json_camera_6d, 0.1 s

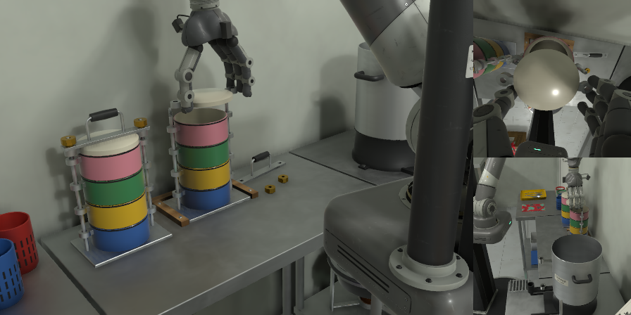R -47 -139 1105, 9 91 40, 72 -34 61, 130, tips 0 -76 177, 30 75 178, 0 77 178, -30 66 180. Camera 559, -4 -93 -38
{"arm": {"position": [-0.047, -0.139, 1.105], "rotation": [-0.690, -0.235, 0.685, 0.718, -0.339, 0.607], "gripper": 0.130, "thumb": [0.000, -0.076, 0.177], "index": [0.030, 0.075, 0.178], "middle": [0.000, 0.077, 0.178], "ring": [-0.030, 0.066, 0.180]}}

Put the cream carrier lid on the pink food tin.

{"arm": {"position": [-0.049, -0.140, 1.107], "rotation": [-0.690, -0.242, 0.682, 0.719, -0.339, 0.607], "gripper": 0.115, "thumb": [0.000, -0.062, 0.178], "index": [0.030, 0.063, 0.180], "middle": [0.000, 0.065, 0.180], "ring": [-0.030, 0.066, 0.180]}}
